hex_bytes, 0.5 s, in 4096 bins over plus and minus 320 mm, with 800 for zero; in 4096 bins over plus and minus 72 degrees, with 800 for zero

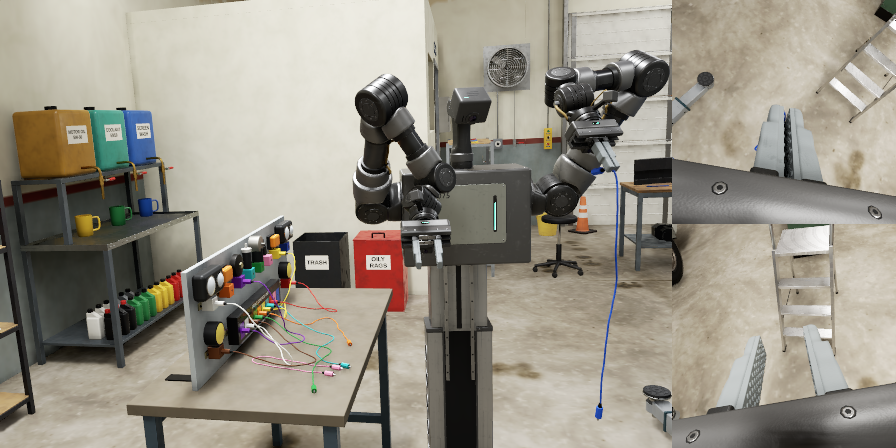R 185 312 1237, -6 48 -88, -100 0 7, 33. L 602 131 1304, 13 71 -69, -98 0 -19, 3. Base. Camera 1584, -1 17 98, 100 5 0

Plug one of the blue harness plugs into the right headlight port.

800800800800800800B2A800800800800800800F637C9800802
